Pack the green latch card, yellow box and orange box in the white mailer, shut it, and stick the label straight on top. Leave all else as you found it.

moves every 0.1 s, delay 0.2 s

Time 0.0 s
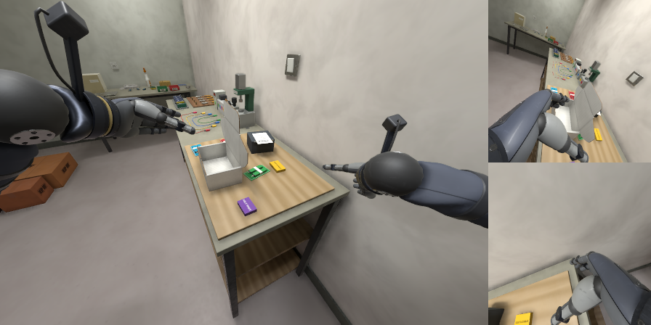C535 R576576344476555580593536503096t515488623i521606624m504606625r487607622l472604602e630552266 L466535339576548544553494416096t515512623i521394624m504394625r487393622l472396602e379558289 E505535

hold
R500498500 L500499500
R500495500e500495500 L500495500e500495500
R500490500e500490500 L500490500e500490500
R500485500e500485500 L500485499e500485500
R500481500e500482500 L500481499e501482501
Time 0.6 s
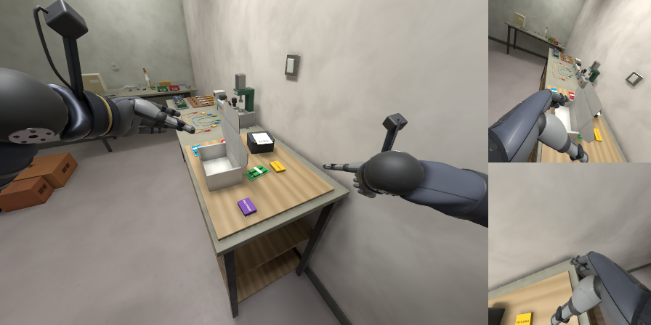C535 R576576344476555580593536503096t515488623i521606624m504606625r487607622l472604602e630552266 L466534339576548544553494416096t515512623i521394624m504394625r487393622l472396602e379558289 E505535

R500477500e500480500 L500477500e502479502
R500478500e500481500 L500478500e501480502
R500482500e500483500 L500482500e501483501
R500484499e500485500 L500484500e500485500
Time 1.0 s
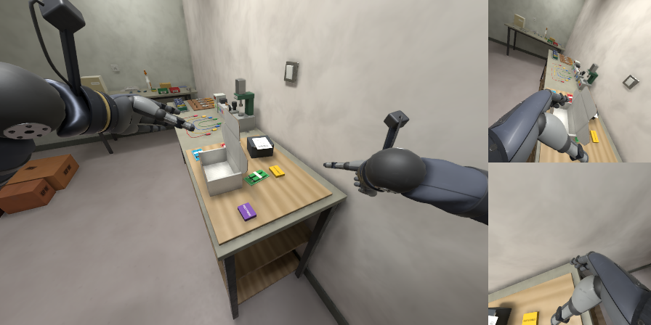C535 R576574344476555580593537503096t515488623i521606624m504606625r487607622l472604602e630552266 L466533339576548544553494416096t515512623i521394624m504394625r487393622l472396602e379558289 E505535

R500484500e500484500 L500484500e500484500
R500483500e500483500 L500483500e500483500
R500484500e500483500 L500484500e499484499
R500484500e500484500 L500484500e500484500
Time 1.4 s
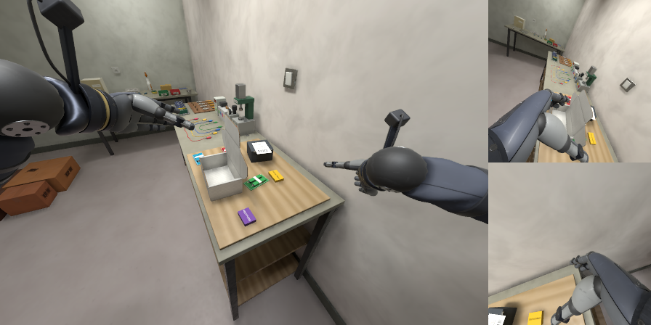C535 R576574344476555580593536503096t515488623i521606624m504606625r487607622l472604602e630552266 L466533339576548544553494416096t515512623i521394624m504394625r487393622l472396602e379558290 E505535

R500484500e500484500 L500485500e500484500
R500483500e500483500 L500483500e500483500
R500484499e500483500 L500483500e499483499
R500481499e500481500 L500481499e499481499
